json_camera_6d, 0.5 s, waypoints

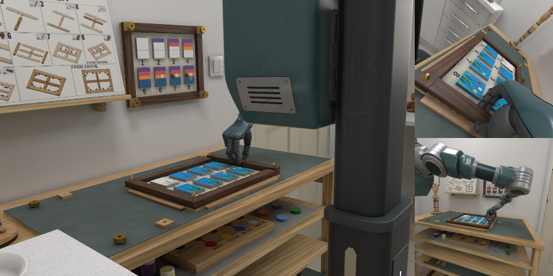R 107 70 1241, 4 98 17, -68 15 -71, 22, tips 15 28 124, 22 65 126, 6 65 125, -10 38 58, -22 42 51. Base. Camera 357, -4 -98 -19
{"arm": {"position": [0.107, 0.070, 1.241], "rotation": [0.730, 0.094, -0.677, -0.683, 0.151, -0.715], "gripper": 0.022, "thumb": [0.015, 0.028, 0.124], "index": [0.022, 0.065, 0.126], "middle": [0.006, 0.065, 0.125], "ring": [-0.010, 0.038, 0.058], "little": [-0.022, 0.042, 0.051]}, "base": [0.000, 0.000, 0.000]}

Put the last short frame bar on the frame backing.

{"arm": {"position": [0.108, 0.076, 1.243], "rotation": [0.730, 0.094, -0.677, -0.683, 0.151, -0.715], "gripper": 0.007, "thumb": [0.016, 0.037, 0.121], "index": [0.022, 0.059, 0.124], "middle": [0.006, 0.060, 0.124], "ring": [-0.010, 0.037, 0.059], "little": [-0.022, 0.042, 0.051]}, "base": [0.000, 0.000, 0.000]}
